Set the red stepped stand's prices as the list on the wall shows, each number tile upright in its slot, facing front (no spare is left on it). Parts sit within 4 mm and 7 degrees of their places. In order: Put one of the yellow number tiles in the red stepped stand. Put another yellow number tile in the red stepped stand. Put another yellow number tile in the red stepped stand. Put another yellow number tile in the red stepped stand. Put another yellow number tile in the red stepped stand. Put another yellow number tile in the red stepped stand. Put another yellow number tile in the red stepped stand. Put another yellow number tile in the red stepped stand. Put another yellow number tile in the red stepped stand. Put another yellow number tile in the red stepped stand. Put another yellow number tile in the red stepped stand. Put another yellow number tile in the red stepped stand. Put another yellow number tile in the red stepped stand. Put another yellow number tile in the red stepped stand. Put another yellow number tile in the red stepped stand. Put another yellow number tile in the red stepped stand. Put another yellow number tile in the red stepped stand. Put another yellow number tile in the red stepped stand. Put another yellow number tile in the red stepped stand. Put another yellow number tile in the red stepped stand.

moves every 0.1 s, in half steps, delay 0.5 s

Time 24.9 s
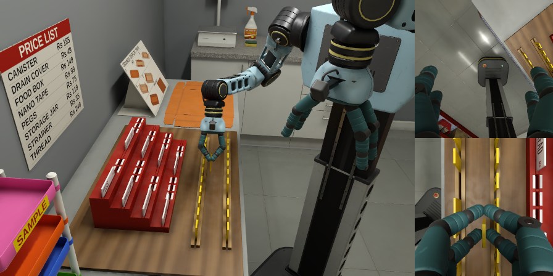C531 R507657485499592460400501505000t519494630i519507630m481509631r481491631e561608562 L552570368500600500427500568112t519566631i519434631m481434631r481566631e627527379

R428518622
R435524614t500503499i500497499
R453534585
R472542552
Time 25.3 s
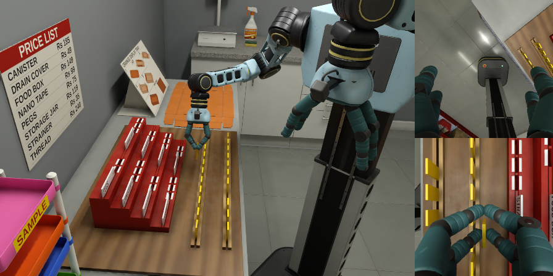C531 R495659505499592460400500505000t519494631i519507630m481509631r481491631e561603567 L552570368500600500427500568112t519566631i519434631m481434631r481566631e627527379

R489534525
hold
hold
R503502501t500502499
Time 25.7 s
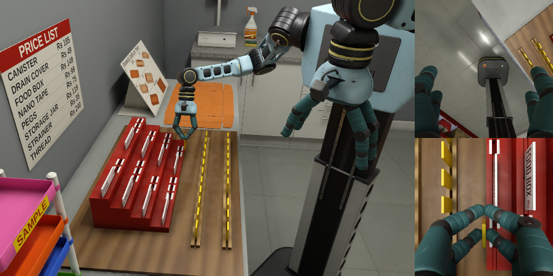C531 R483662525498592460400500505000t519494631i519507630m481509631r481491631e557601569 L552570368500600500427500568112t519566631i519434631m481434631r481566631e627527379

hold
hold
hold
R503500501
